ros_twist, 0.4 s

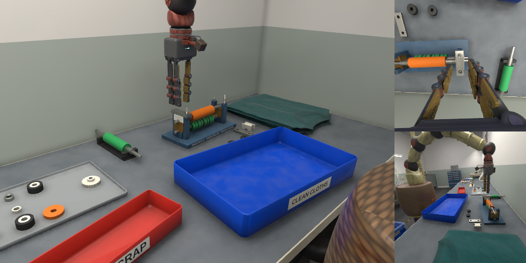R 783 -67 151, 0 0 -100, -18 98 0, 36. Base. Camera 28 470 434, 72 -58 -39, -62 -79 2

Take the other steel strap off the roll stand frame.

twist: {linear: {x: 0.000, y: 0.000, z: -0.022}, angular: {x: 0.00, y: 0.00, z: 0.00}}
gripper: {position: 0.036}
cmd_vel: {linear: {x: 0.000, y: 0.000}, angular: {z: 0.000}}
